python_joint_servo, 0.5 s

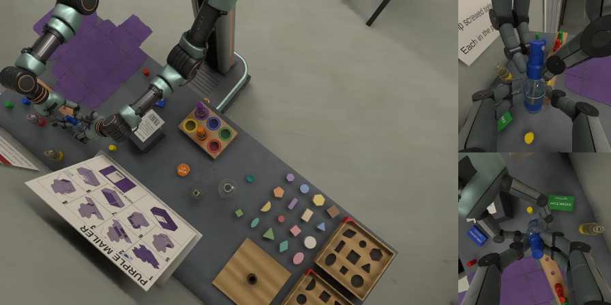R joints 57 -18 43 8 -94 36, 661 11 205, 3 32 -95, 94 -34 -8, 12, tips 0 -14 144, 12 16 146, -12 15 146. L joints 32 -5 68 41 -76 14, 662 34 163, 33 -70 -63, -94 -31 -14, 29, tips 0 23 144, 12 -24 147, -12 -23 146. Torso joints 843. Base. Camera 558 624 1303, -13 -10 -99, -63 78 0
right.servo_j([0.991, -0.307, 0.745, 0.141, -1.637, 0.628])
right.gripper.move(0.012)
right.move_thumb(0.000, -0.014, 0.144)
right.move_index(0.012, 0.016, 0.146)
right.move_middle(-0.012, 0.015, 0.146)
left.servo_j([0.563, -0.084, 1.180, 0.722, -1.332, 0.252])
left.gripper.move(0.029)
left.move_thumb(0.000, 0.023, 0.144)
left.move_index(0.012, -0.024, 0.147)
left.move_middle(-0.012, -0.023, 0.146)
torso.move(0.843)
base.move(0.000, 0.000, 0.000)

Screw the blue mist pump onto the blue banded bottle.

right.servo_j([1.005, -0.303, 0.720, 0.154, -1.626, 1.437])
right.gripper.move(0.000)
right.move_thumb(0.000, 0.013, 0.129)
right.move_index(0.012, -0.009, 0.135)
right.move_middle(-0.012, -0.008, 0.135)
left.servo_j([0.562, -0.084, 1.182, 0.722, -1.331, 0.251])
left.gripper.move(0.014)
left.move_thumb(0.000, -0.007, 0.130)
left.move_index(0.012, 0.000, 0.138)
left.move_middle(-0.012, 0.000, 0.138)
